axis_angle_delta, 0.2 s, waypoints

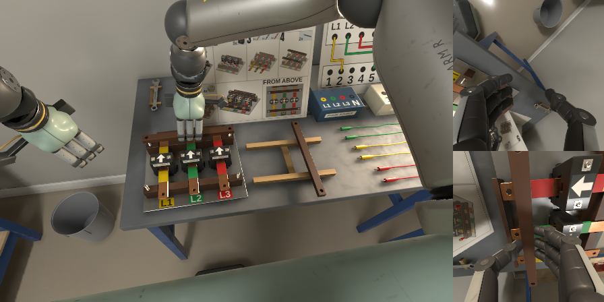R 542 33 87, -4 13 -99, -100 1 4, 14, tips 0 -17 144, 23 15 147, 0 16 146, -23 16 147. L 477 280 174, 33 4 -94, 72 63 28, 54, tips 0 37 145, 23 -35 147, 0 -35 147, -23 -35 147. Base. Head -9 56. Camera 126 -9 591, 55 -9 -83, -16 -99 0

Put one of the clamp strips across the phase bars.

right position: 0.1 -0.1 -0.5; gripper: 0.0; thumb: 0.0 2.0 -0.9; index: 0.0 -1.0 -0.4; middle: 0.0 -1.0 -0.4; ring: 0.0 -1.1 -0.4
left position: 0.0 0.0 0.0; gripper: 5.4; thumb: 0.0 0.0 0.0; index: 0.0 0.0 0.0; middle: 0.0 0.0 0.0; ring: 0.0 0.0 0.0
head: 0.1 0.0
